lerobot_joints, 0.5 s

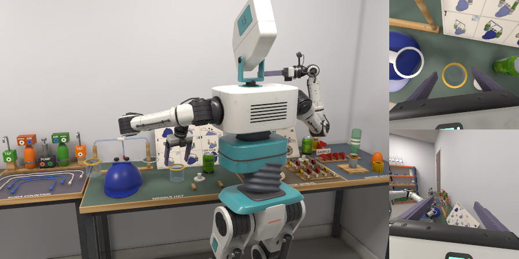R joints 28 47 41 133 -67 83 5, 350 -235 552, 58 81 -7, 81 -58 -7, 128. L joints 69 55 -86 127 -127 83 81, 428 217 110, 33 4 -94, 13 -99 0, 107. Torso joints 382. Base. Camera -1049 713 693, 90 -37 -26, -38 -92 -1
{"right_j1.pos": 27.7, "right_j2.pos": 47.0, "right_j3.pos": 41.2, "right_j4.pos": 132.6, "right_j5.pos": -67.1, "right_j6.pos": 82.6, "right_j7.pos": 4.5, "right_grip.pos": 100, "left_j1.pos": 69.3, "left_j2.pos": 55.3, "left_j3.pos": -86.4, "left_j4.pos": 127.1, "left_j5.pos": -126.9, "left_j6.pos": 83.0, "left_j7.pos": 81.3, "left_grip.pos": 83, "t1.pos": 381.8, "forward.pos": 0.0, "left.pos": 0.0, "turn_left.pos": 0.0}

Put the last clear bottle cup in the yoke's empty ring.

{"right_j1.pos": 27.7, "right_j2.pos": 47.0, "right_j3.pos": 41.2, "right_j4.pos": 132.6, "right_j5.pos": -67.1, "right_j6.pos": 82.6, "right_j7.pos": 4.5, "right_grip.pos": 100, "left_j1.pos": 66.6, "left_j2.pos": 55.0, "left_j3.pos": -87.8, "left_j4.pos": 125.5, "left_j5.pos": -130.4, "left_j6.pos": 80.5, "left_j7.pos": 81.5, "left_grip.pos": 83, "t1.pos": 381.9, "forward.pos": 0.2, "left.pos": 0.1, "turn_left.pos": 0.0}
